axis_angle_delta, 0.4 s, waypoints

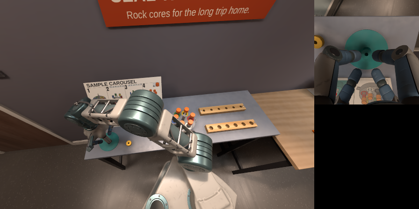R 45 564 74, 0 0 -100, 13 99 0, 35, tips 0 -27 158, 28 0 157, 0 27 157, -27 0 158. Base. Head 31 55. Camera 2 200 714, 49 29 -82, 51 -86 0

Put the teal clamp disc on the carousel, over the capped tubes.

position: 0.0 -0.1 -5.0; rotation: 0.77 0.43 0.47 0.1; gripper: 4.0; thumb: 0.0 -0.2 0.0; index: 0.2 0.0 0.0; middle: 0.0 0.3 0.0; ring: -0.2 0.0 0.0
